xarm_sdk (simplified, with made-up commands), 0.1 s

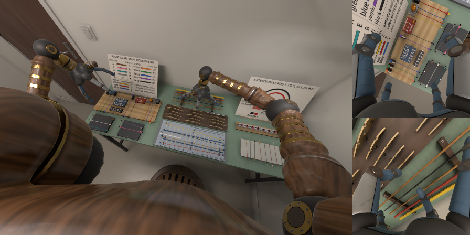R 706 -4 875, 0 0 -100, 100 1 0, 64, tips 0 -48 179, 146 0 157, 0 36 180, -146 0 157. L 519 633 1063, 21 -27 -94, -37 -91 18, 195, tips 0 110 179, 110 0 179, 0 -110 179, -110 0 179. Base. Camera 101 20 1634, 48 13 -87, 25 -97 0
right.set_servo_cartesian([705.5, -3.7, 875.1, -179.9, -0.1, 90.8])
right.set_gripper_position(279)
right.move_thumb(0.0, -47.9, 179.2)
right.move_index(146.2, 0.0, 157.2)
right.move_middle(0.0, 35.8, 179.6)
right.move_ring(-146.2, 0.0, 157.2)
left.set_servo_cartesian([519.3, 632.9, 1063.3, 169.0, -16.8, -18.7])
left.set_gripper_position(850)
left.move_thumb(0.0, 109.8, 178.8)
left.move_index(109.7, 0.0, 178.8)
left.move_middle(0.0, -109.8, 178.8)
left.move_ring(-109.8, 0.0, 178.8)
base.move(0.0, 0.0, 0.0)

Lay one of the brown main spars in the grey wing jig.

right.set_servo_cartesian([705.7, -3.0, 874.2, -180.0, -0.1, 90.9])
right.set_gripper_position(179)
right.move_thumb(0.0, -34.9, 178.7)
right.move_index(145.8, 0.0, 157.5)
right.move_middle(0.0, 22.2, 179.0)
right.move_ring(-145.8, 0.0, 157.5)
left.set_servo_cartesian([519.8, 633.0, 1062.8, 169.0, -16.8, -18.7])
base.move(0.1, 0.1, 0.0)
